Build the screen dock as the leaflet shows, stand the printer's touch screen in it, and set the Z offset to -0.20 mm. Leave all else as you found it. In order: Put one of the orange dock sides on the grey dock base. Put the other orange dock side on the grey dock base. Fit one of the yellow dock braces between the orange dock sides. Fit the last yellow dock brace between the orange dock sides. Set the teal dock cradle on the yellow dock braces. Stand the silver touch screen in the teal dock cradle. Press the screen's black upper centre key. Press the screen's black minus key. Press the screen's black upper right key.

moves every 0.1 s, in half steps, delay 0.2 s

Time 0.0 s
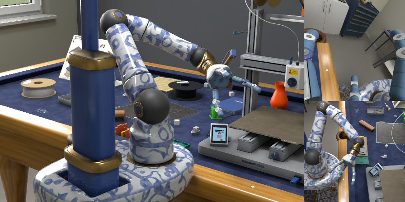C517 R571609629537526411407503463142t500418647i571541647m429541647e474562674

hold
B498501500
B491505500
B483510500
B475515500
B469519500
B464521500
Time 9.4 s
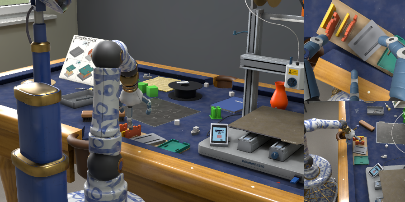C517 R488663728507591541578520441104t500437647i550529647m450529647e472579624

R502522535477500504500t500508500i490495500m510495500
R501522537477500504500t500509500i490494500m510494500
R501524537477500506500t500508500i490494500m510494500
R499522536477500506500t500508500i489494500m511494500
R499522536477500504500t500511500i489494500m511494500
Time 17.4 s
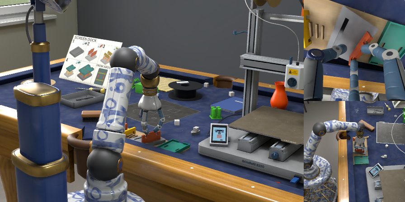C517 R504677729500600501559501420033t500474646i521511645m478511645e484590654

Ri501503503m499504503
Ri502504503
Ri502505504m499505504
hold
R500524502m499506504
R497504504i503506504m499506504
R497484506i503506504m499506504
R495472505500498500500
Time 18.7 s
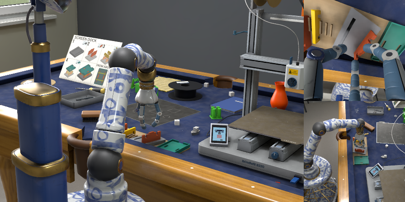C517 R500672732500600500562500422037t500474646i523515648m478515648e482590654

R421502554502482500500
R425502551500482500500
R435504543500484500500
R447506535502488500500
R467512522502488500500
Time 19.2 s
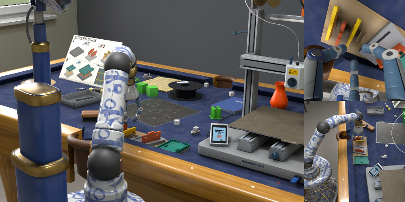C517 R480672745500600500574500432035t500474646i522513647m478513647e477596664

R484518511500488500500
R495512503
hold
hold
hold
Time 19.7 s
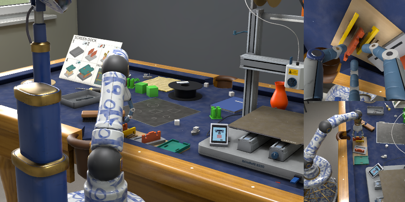C517 R473675749501600500579500439035t500474646i522513647m478513647e475600669

R500514498t500502501i497499500m504498500
R498526498500500502500t500504501i495497500m505497500
R498532498m505497500
R500526498t500506500i495497500m506497500
R500516498502502500500t500506500i495497500m506497500
Rt500506500i495497500m506497500
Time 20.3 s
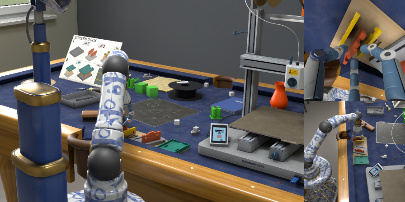C517 R473679749500600500579500439027t500477647i519511647m482511647e475600669

R500500500500500500500t500506500i495497500m506496500
Rt500506499i495497499m506496499
Rt500506499i495497499m506496499
Rt500500499i495497499m501499499
Ri495497500
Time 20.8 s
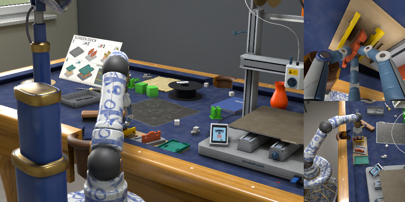C517 R473682749499600500579500439012t500485647i513507647m489507648e475600669

Rt500500499i495496499
Ri495496499
Ri498498498m502498499
Rt500514494i484490489m516490490
Rt500525485i471483475m529483476
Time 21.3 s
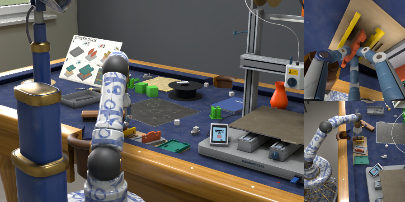C517 R473682749500600500579500439009t500484647i508505647m490506647e475600669

Rt500532478i465479465m534480466
R500496500i467479466m532481468
R500484500i467479466m533480467
R502468498t500529480
R505454497
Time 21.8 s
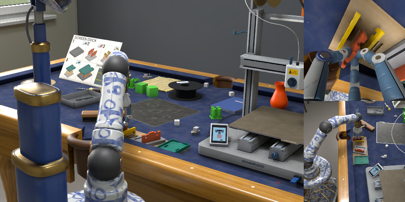C517 R473681749500600500579500439002t500487646i504505645m494504645e475600669

R511448494500504500500
R536462484500512500500
R562482471500520500500
R576500465500524500500
R574512465500524500500
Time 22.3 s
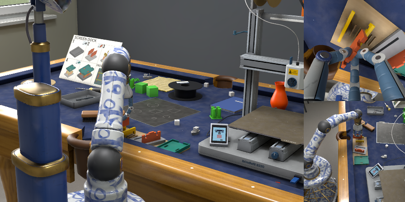C517 R477671747500600500577501436002t500487646i504505645m494504645e476598666

R565520470498522500500
R554520474498518500500
R538518481500512500500
R527512487500508500500
R513506494
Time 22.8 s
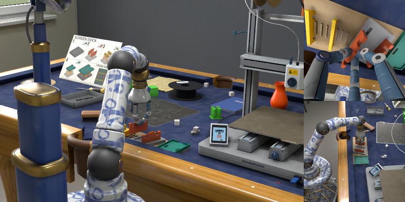C517 R495674739499600500562500422002t500487646i504505645m494504645e481594661

R504502499
R500500500500500498500
hold
hold
R500502500500494502500
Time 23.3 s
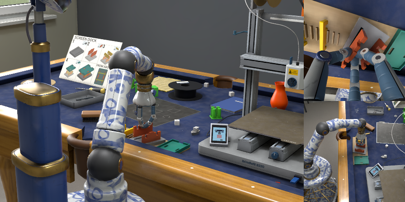C517 R498676737500600500559500419002t500487646i504505645m494504645e482594660

R502506502497490504500
R502510502498492502500
R500514500
R500514498
R500514500
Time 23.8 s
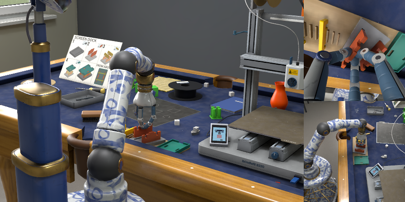C517 R498677738499600499563500422002t500487646i504505645m494504645e483595661

R500514500
R500514500
hold
hold
hold
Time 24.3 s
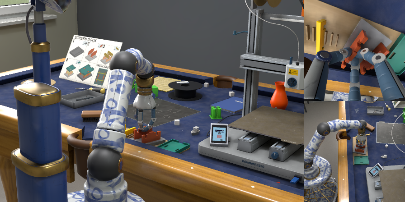C517 R499680738499600499563500422002t500487645i504505645m494505645e483595661

R500504500t500516492i481488486m519488487
R500500500t500499500i499500500m501500500
Ri501500500m499500500
Rt500499499i501500499m499501499
R500500500t500499499i501500499m499500499
R500498500t500498499i502501499m498501499
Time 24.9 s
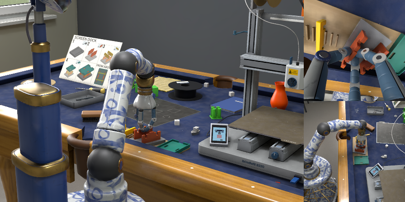C517 R499680738499600499563500422006t500485646i506506646m492506646e483595661

R500490500t500491500i513506500m491505500e507496495
R498482500t500487501i518508500m488506501
R496476501502502500500t500490501i516506501m489505502
R493476505500504498500t500497501i508503501m492503501
R490480510500506498500t500502500i502500501
R487488516500506498500m498501500
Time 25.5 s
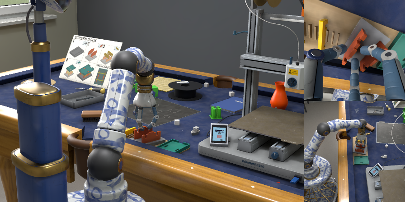C517 R498677738499600500563500422032t500473646i520513645m482511646e483594660

R490496512t500501500
R494502509
R497510504
R500514502
R500518500
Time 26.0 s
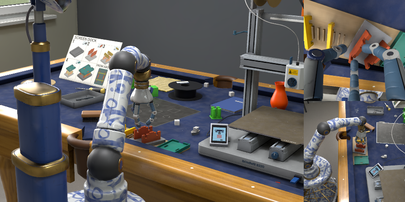C517 R496674741500600500560500420035t500475646i522513646m478513646e482595662

R500522498
R501528496
R502534498m499501502
R500530498m498502502
R500528500i500502503
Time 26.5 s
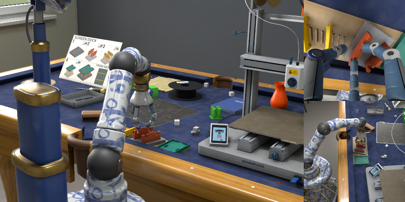C517 R496677741501600500560500420034t500475646i522512645m479511645e482595663

Rm498503503
Rm498504504
Ri501503504
Rm498505504
R500524500m498505504
R497506504i501504504
R495486505m497506504
R493472507502498502500i502503503
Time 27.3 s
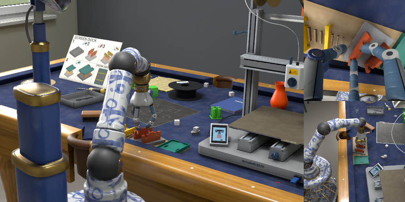C517 R496677740501600500560499420033t500475646i521511646m479511646e482595663

R486466508502494502500i501500500m499500500
R467480522500484502500i500498498m501497498
R449498535500474500500
R448520537500472500500i500498498m501498498
R458534529500476500500
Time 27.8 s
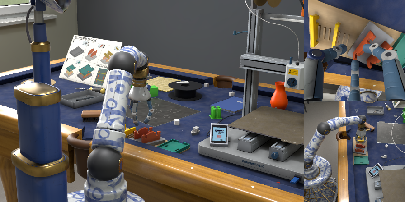C517 R492672743500600500564500423037t500475646i522514649m477515649e481596664

R474538518500484500500
R489532506502492500500
R498518502
hold
R502500500500500500500
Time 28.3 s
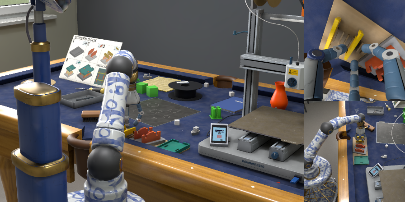C517 R483679750500600500577500436035t500475646i522512647m478513647e479601670

hold
R500502500t500502500i497499500m502499500
R498510498t500504500i495498500m504497500
R499518496500502500500t500504500
R499522496t500504500i496497500m504497500
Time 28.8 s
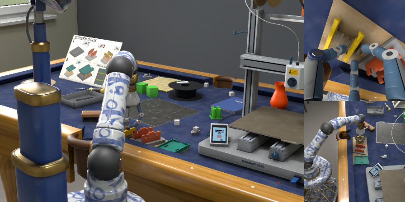C517 R483680750500600500577500437033t500475646i521512647m479513647e479601670

R498520498t500504500i496497500m504498500
Rt500504500i496497500m505498500
R500504498t500504500i495497500m505498500
R500500498t500504500i495498500m505497500
Rt500504500i495497500m504497500
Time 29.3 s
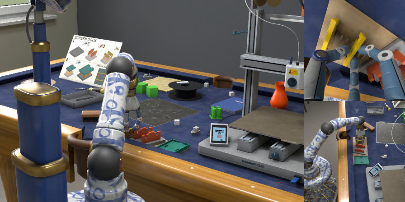C517 R482685749500600500577500436019t500482646i515508647m485509647e479601670

Rt500504500i495497500m505497500
Rt500499500i495497500m505497500
Rt500499500i500500499m505497499
Rm506496499
Rt500501500i499499499m504497499
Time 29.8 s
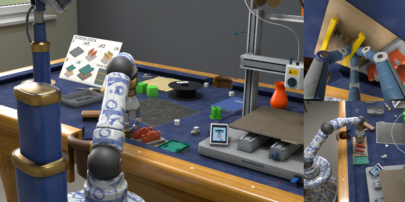C517 R482685749500600500577500436010t500484647i510506648m490506648e479601670

Rt500513494i483490490m515491490
Rt500525486i470482477m527484476
Rt500532478i464479465m534479463
Rm533480465
R500496500m533480465
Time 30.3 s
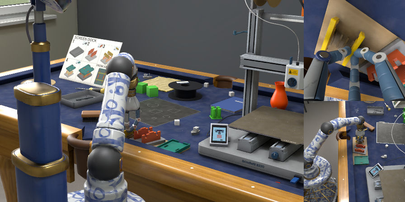C517 R482685749500600500577500436002t500485646i505504645m495504646e479601670

R500484500t500529480i467480467
R500468500500498500500
R505450497500488500500
R511438496500474500500
R520438492500460500500
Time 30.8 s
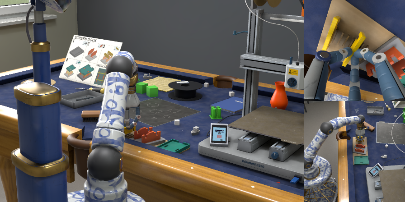C517 R482680749500600500578500437001t500487645i505504645m495504646e478600669

R527446489500450502500
R534466484500444502500
R538484483500444500500
R540496481498444500500
R543500480498444500500
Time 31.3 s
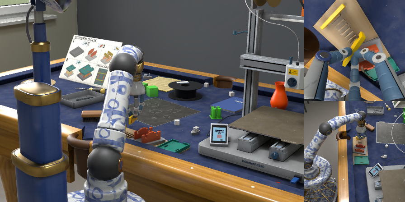C517 R489667746500600500597500474001t500487645i505504645m495504646e482597665

R543500480500444502500
R543500480500444502500
R542502482500444500500
R538504483500448500500
R532508484500454500500
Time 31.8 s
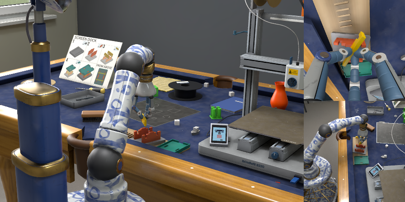C517 R500667741500600500597500525001t500487645i505504645m495504646e488596661

R527510489500462500500
R520510492500472500500e520504494
R513508494500480500500
R507504497
hold
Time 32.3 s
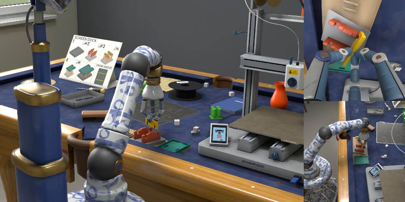C517 R508670738500600500582500557001t500487645i505504645m495504646e493595658

hold
R500502500502498502500
R502504500503498505500
R502510500
R500516500
R498520500
